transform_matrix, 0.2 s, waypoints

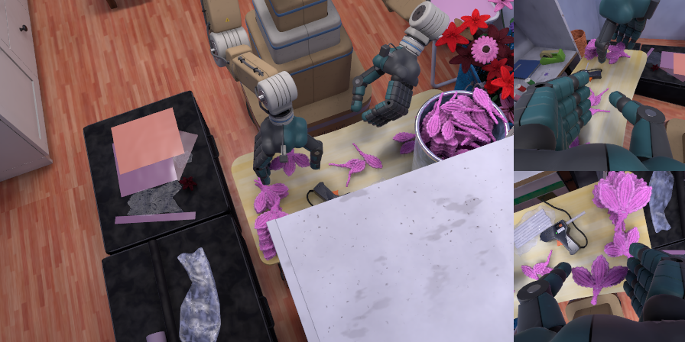R 636 -239 119, 24 -4 -97, -31 -95 -3, 108, tips 0 -69 180, 43 65 183, 14 65 183, -14 65 183, -43 65 183. L 586 4 171, 41 -75 -53, -91 -38 -16, 35, tips 0 33 180, 43 -29 183, 14 -29 183, -14 -29 183, -43 -29 183. Camera 1176 -348 1286, -43 2 -90, 31 94 -13
right matrix: 0.920 -0.309 0.243 0.636 -0.307 -0.951 -0.044 -0.239 0.245 -0.034 -0.969 0.119; gripper: 0.108; thumb: 0.000 -0.069 0.180; index: 0.043 0.065 0.183; middle: 0.014 0.065 0.183; ring: -0.014 0.065 0.183; little: -0.043 0.065 0.183
left matrix: 0.083 -0.910 0.406 0.586 -0.542 -0.383 -0.748 0.004 0.836 -0.158 -0.525 0.171; gripper: 0.035; thumb: 0.000 0.033 0.180; index: 0.043 -0.029 0.183; middle: 0.014 -0.029 0.183; ring: -0.014 -0.029 0.183; little: -0.043 -0.029 0.183

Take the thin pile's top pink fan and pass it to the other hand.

right matrix: 0.860 -0.453 0.234 0.643 -0.451 -0.890 -0.069 -0.218 0.240 -0.046 -0.970 0.124; gripper: 0.107; thumb: 0.000 -0.069 0.181; index: 0.043 0.064 0.184; middle: 0.014 0.064 0.184; ring: -0.014 0.064 0.184; little: -0.043 0.064 0.184
left matrix: 0.085 -0.909 0.408 0.595 -0.543 -0.385 -0.746 0.000 0.836 -0.158 -0.526 0.158; gripper: 0.036
